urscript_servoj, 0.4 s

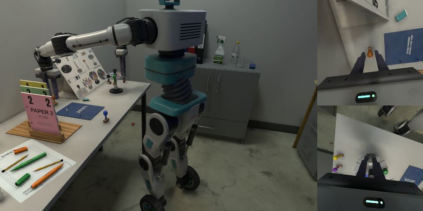R joints 93 9 -105 85 -86 76 38, 453 7 894, 0 0 -100, -60 80 0, 20. L joints 74 48 -88 53 87 -76 -56, 555 451 820, 0 0 -100, -88 -48 0, 38. Torso joints 389. Base. Camera -627 837 1313, 60 -67 -44, -74 -68 2
servoj([1.6242, 0.1543, -1.8317, 1.4839, -1.4968, 1.3235, 0.6642]) # right
rq_move(214) # right
servoj([1.2964, 0.8350, -1.5383, 0.9251, 1.5236, -1.3268, -0.9746]) # left
rq_move(180) # left
set_torso([0.389])
set_base([0.000, 0.000, 0.0000])

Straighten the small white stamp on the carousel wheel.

servoj([1.6242, 0.1544, -1.8316, 1.4838, -1.4968, 1.3236, 0.6628]) # right
rq_move(190) # right
servoj([1.2956, 0.8363, -1.5378, 0.9276, 1.5223, -1.3248, -0.9727]) # left
set_base([0.000, 0.000, 0.0001])
